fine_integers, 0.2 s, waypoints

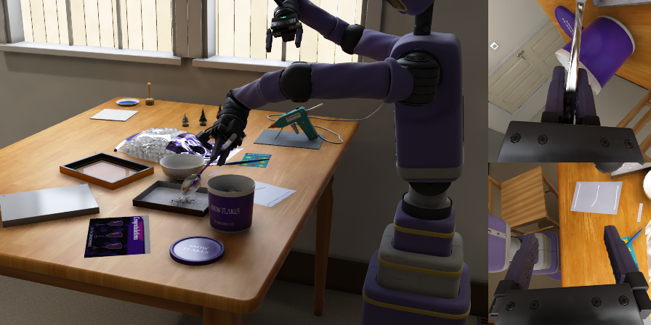R 407 -69 325, -15 81 -57, 97 3 -22, 68. L 460 268 119, -1 85 -53, -64 -42 -64, 10. Camera -1 1486 580, 29 -89 -34, -95 -32 1
40746,-6928,32544,-16546,-15163,-6223,6800,45968,26777,11907,-20349,7346,4218,1036

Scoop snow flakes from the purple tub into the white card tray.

40803,-6956,32528,-16549,-15168,-6234,6800,44813,26918,13894,-21500,6273,3699,46
